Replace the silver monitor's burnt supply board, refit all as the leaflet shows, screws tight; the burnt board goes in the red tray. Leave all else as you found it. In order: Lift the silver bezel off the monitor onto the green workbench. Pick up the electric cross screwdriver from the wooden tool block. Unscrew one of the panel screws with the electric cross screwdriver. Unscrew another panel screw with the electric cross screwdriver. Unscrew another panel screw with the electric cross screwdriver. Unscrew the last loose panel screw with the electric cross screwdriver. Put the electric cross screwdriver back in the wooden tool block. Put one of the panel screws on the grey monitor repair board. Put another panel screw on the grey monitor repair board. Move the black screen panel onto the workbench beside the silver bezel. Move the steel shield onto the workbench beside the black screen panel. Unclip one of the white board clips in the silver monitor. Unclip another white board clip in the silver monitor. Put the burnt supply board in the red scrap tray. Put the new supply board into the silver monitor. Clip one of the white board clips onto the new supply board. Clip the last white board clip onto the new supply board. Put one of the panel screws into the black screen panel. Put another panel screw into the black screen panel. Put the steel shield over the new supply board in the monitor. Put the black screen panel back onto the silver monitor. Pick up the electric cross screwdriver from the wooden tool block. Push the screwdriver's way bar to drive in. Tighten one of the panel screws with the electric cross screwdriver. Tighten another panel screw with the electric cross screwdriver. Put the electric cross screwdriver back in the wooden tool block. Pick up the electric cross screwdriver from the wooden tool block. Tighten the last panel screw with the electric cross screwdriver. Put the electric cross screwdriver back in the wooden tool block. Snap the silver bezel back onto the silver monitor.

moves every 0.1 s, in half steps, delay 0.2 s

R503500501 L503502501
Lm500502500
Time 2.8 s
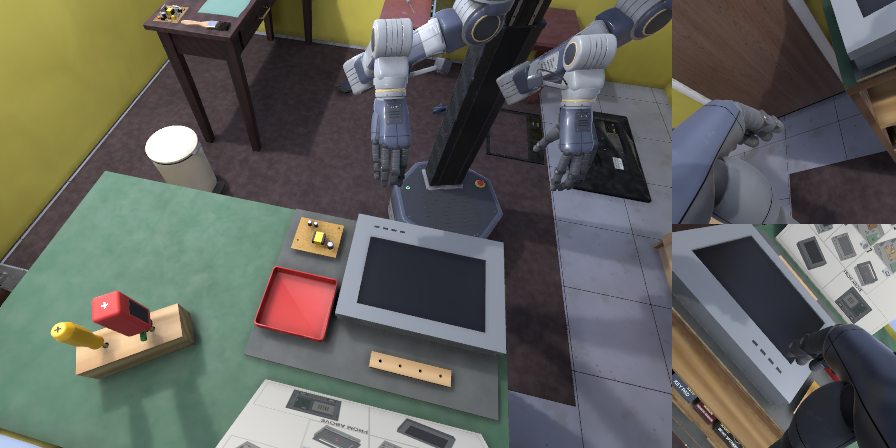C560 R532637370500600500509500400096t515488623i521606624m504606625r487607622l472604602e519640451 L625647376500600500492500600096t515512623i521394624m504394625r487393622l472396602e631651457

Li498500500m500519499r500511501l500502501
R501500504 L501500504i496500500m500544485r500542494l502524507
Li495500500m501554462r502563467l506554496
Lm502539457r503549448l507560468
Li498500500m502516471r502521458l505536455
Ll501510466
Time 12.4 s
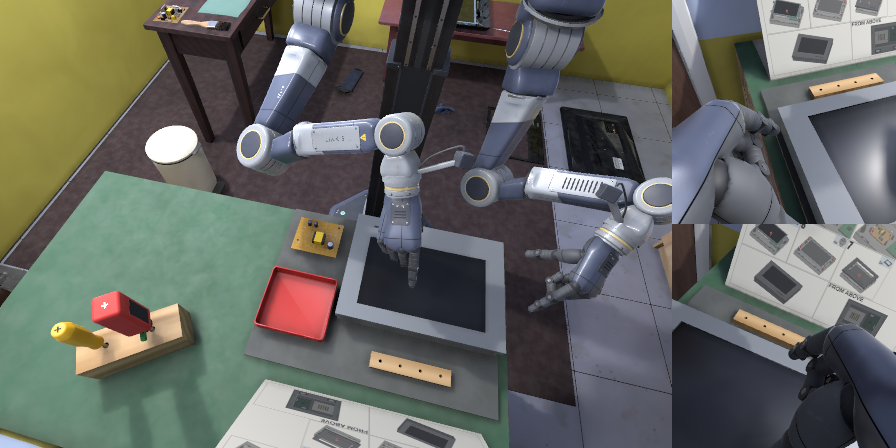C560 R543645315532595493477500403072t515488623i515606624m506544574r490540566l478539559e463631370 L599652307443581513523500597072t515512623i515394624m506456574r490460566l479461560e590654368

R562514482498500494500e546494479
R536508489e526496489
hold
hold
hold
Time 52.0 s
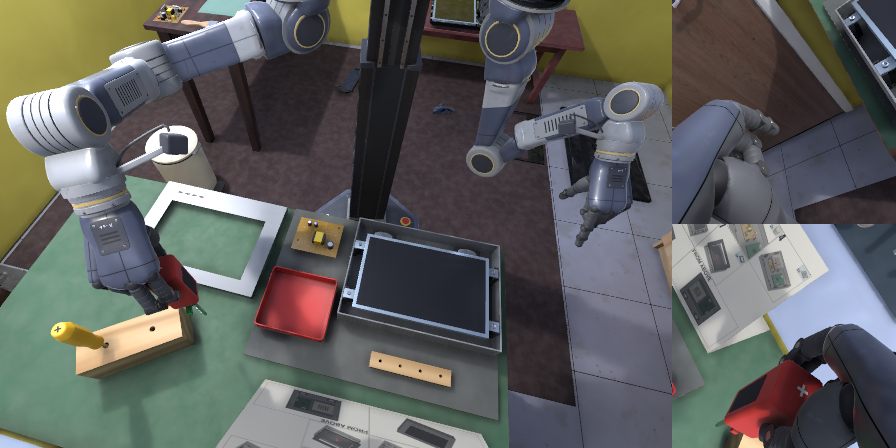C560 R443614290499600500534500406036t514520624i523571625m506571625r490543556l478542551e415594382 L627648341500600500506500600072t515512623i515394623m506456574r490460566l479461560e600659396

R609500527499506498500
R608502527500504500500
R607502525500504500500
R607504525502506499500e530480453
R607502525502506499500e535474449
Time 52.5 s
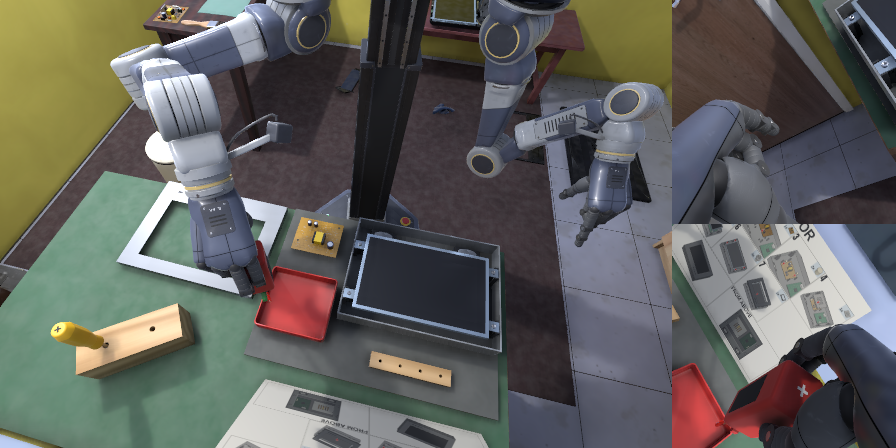C560 R473614296500600500530500405036t514520624i523571625m506571625r490543556l478542551e417593377 L627648341500600500506500600072t515512623i515394623m506456574r490460566l479461560e600659396

R607502525500506500500e544476444
R602504525e548478444
R577514519500504500500
R550522514
R522516509
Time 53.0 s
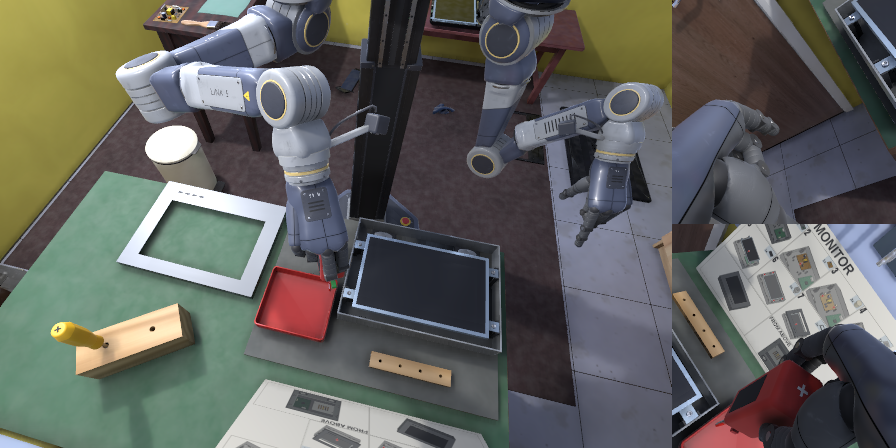C560 R502616303500600501525501403036t514520624i523571625m506571625r490543556l478542551e428588363 L627648341500600500506500600072t515512623i515394623m506456574r490460566l479461560e601660396

R504504505499500498500
R499500503
hold
hold
hold
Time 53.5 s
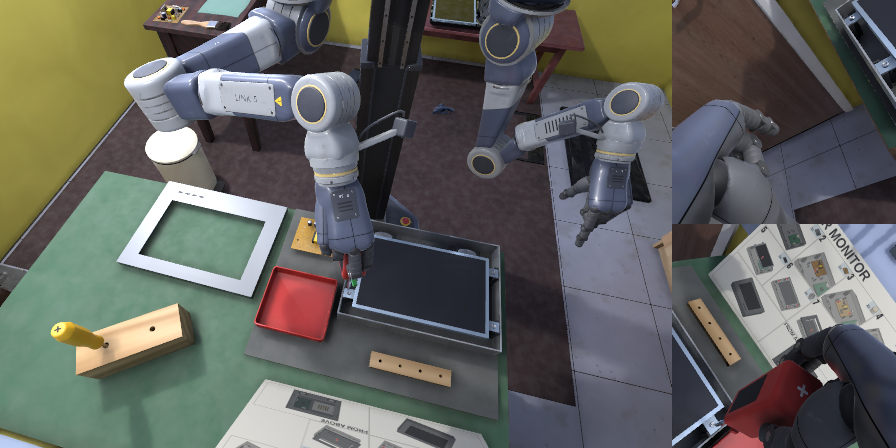C560 R508619305500600500524500403036t514520624i523571625m506571625r490543556l478542551e431589360 L627648341500600500506500600072t515512623i515394623m506456574r490460566l479461560e601660396

R498498501
hold
R498500501
hold
hold
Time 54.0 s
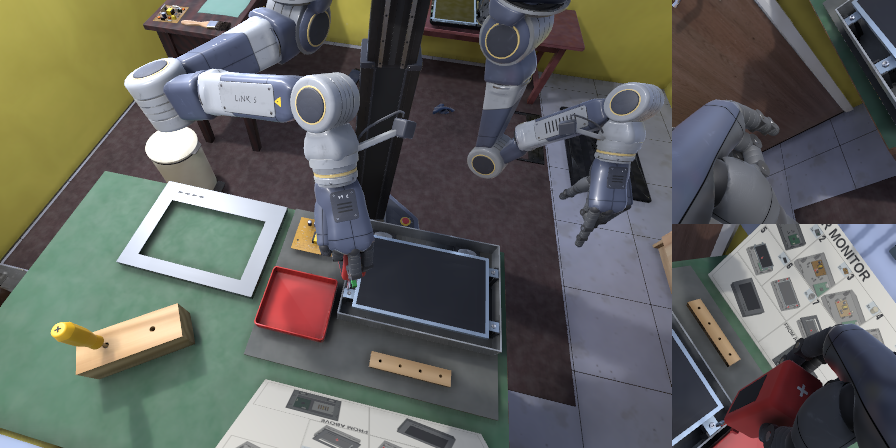C560 R508619304500600500524500403036t514520624i523571625m506571625r490543556l478542551e431589360 L627648341500600500506500600072t515512623i515394623m506456574r490460566l479461560e601660396

hold
hold
R499498503
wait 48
R499512504499502498500
R499524504499502496500
R497526503
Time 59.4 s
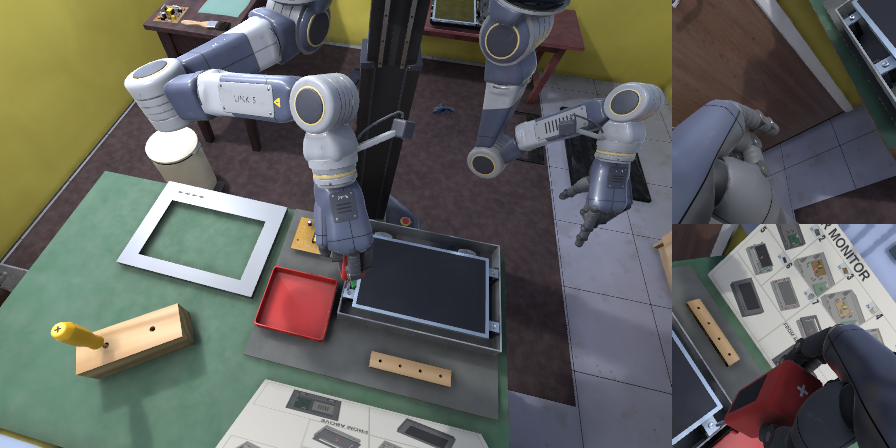C560 R508619304500600500524500403036t514520624i523571625m506571625r490543556l478542551e431589360 L627648341500600500506500600072t515512623i515394623m506456574r490460566l479461560e601660396

R497524503
R499516504
hold
hold
hold
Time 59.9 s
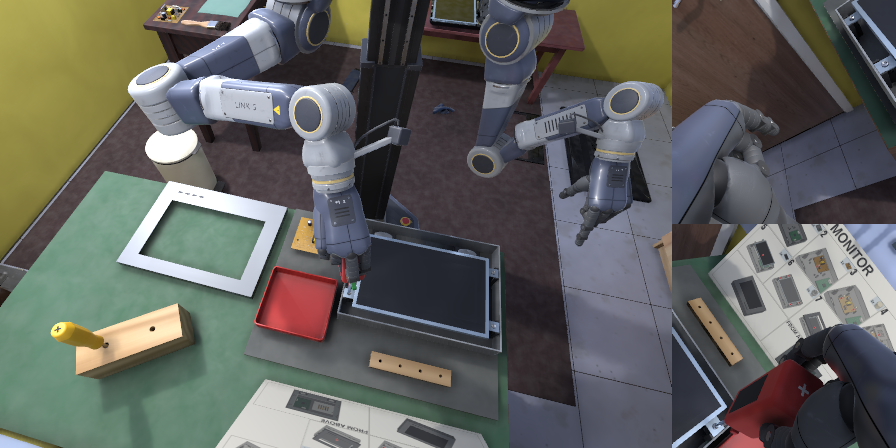C560 R508623305502600499523499403035t514520624i523571625m506571625r490543556l478542551e430592361 L627648341500600500506500600072t515512623i515394623m506456574r490460566l479461560e601659396

R499516503
hold
hold
hold
hold
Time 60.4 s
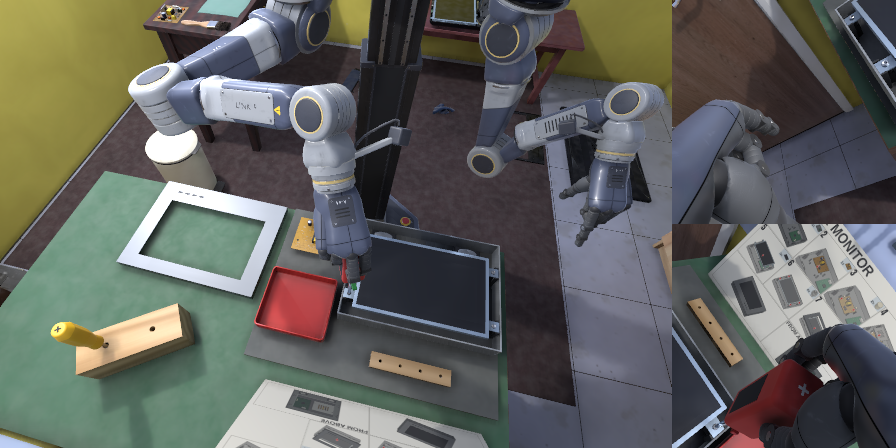C560 R508623304502600499523499403035t514520624i523571625m506571625r490543556l478542551e430592361 L627648341500600500506500600072t515512623i515394623m506456574r490460566l479461560e601660396

hold
hold
hold
hold
hold
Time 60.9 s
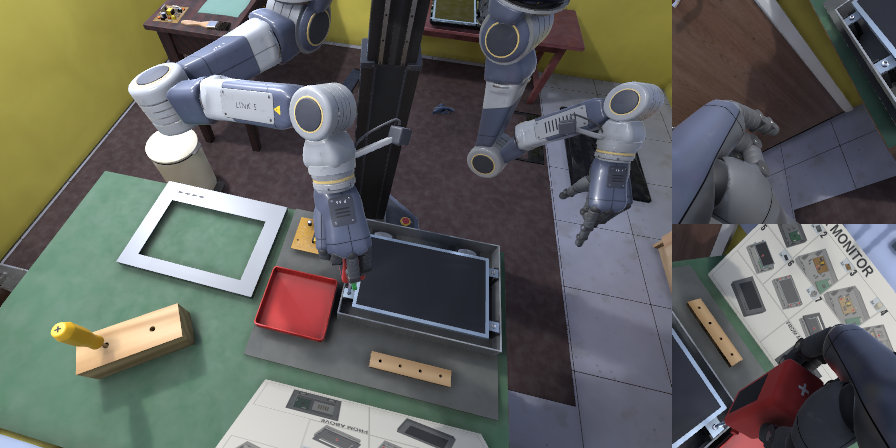C560 R508622304502600499523499403035t514520624i523571625m506571625r490543556l478542551e430592361 L627648341500600500506500600072t515512623i515394623m506456574r490460566l479461560e601660396

hold
hold
hold
hold
hold
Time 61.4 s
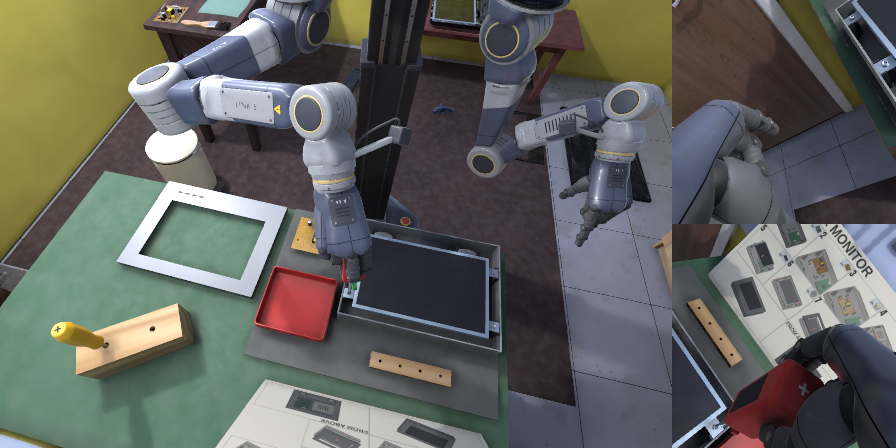C560 R508622304502600499523499403035t514520624i523571625m506571625r490543556l478542551e430592361 L627648341500600500506500600072t515512623i515394623m506456574r490460566l479461560e601660396

hold
hold
hold
hold
hold
